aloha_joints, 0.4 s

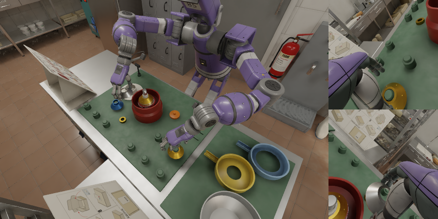R joints 139 40 -99 97 76 -65 50, 605 -106 1040, 2 0 -100, 97 23 2, 73, tips 15 3 124, 24 91 125, 6 91 125, -10 40 63. L joints 114 53 -81 84 89 -56 -5, 626 232 941, 1 -1 -100, -82 57 -1, 86, tips 15 4 124, 24 -97 125, 6 -97 126, -10 -40 66. Torso joints 378. Base. Camera 892 434 1585, -46 -44 -77, -66 75 -4
[1.981, 0.930, -1.408, 1.468, 1.553, -0.977, -0.091, 0.89, 0.015, 0.004, 0.124, 0.024, -0.097, 0.125, 0.006, -0.097, 0.126, -0.010, -0.040, 0.066, 2.424, 0.692, -1.722, 1.698, 1.335, -1.138, 0.865, 0.76, 0.015, 0.003, 0.124, 0.024, 0.091, 0.125, 0.006, 0.091, 0.125, -0.010, 0.040, 0.063, 0.378, 0.000, 0.000, 0.000]

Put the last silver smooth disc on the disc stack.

[1.956, 0.931, -1.411, 1.442, 1.560, -0.954, -0.132, 0.90, 0.015, 0.004, 0.124, 0.024, -0.097, 0.125, 0.006, -0.097, 0.125, -0.010, -0.040, 0.066, 2.472, 0.663, -1.672, 1.877, 1.393, -1.165, 0.895, 0.72, 0.015, 0.006, 0.125, 0.024, 0.091, 0.126, 0.006, 0.090, 0.125, -0.010, 0.040, 0.063, 0.378, 0.000, 0.000, 0.000]
